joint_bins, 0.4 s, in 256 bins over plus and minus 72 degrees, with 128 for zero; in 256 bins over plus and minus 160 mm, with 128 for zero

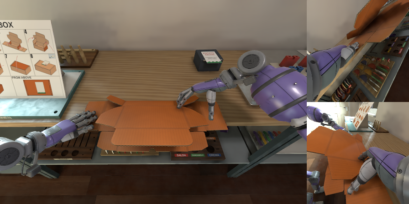R joints 72 41 -38 85 97 -84 -26, 483 -151 902, -40 21 -89, 47 88 0, 96, tips 15 -12 123, 21 106 124, 6 109 123, -12 107 122. L joints 5 57 0 116 65 -33 -17, 425 284 803, 22 -13 -97, -84 49 -26, 30, tips 55 -104 74, 26 -143 98, 4 -155 101, -18 -145 98. Torso joints 421. Base. Head 0 48. Camera 166 0 1301, 67 0 -74, 0 -100 0

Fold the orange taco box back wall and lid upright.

128 128 128 128 128 128 128 238 128 128 128 128 128 128 127 125 130 128 128 128 128 128 128 128 128 128 128 81 128 128 128 129 127 128 128 128 128 129 128 128 128 128 128 128 128 128
